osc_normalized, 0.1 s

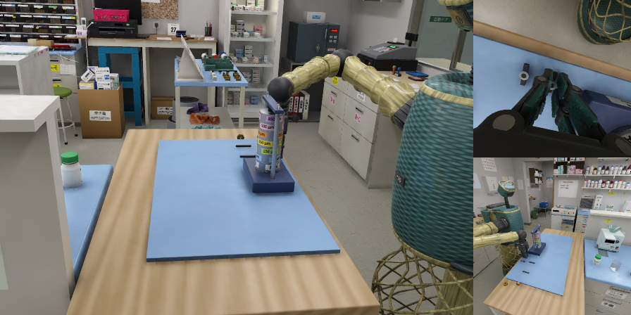R 511 -343 44, 1 0 -100, -11 99 0, 11. Base. Camera 707 1055 581, -4 -93 -37, -100 3 4

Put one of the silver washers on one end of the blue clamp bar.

[0.000, 0.000, 0.107, 0.000, 0.000, 0.000, 0.87, 0.000, 0.000, 0.000]
